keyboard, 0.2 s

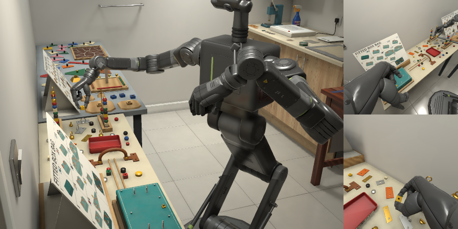R -406 669 1593, 11 91 -39, -86 -11 -50, 6, tips 16 31 124, 16 59 125, 6 45 63, -10 42 56, -22 42 51. L 104 451 1041, 0 92 39, 100 -2 6, 29, tips 15 -16 124, 15 -78 125, 6 -44 74, -10 -41 66, -22 -39 59. Base. Camera 826, 0 41 91, 100 -1 0

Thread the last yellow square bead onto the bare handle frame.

R> d14 r21 w51 e3 x6
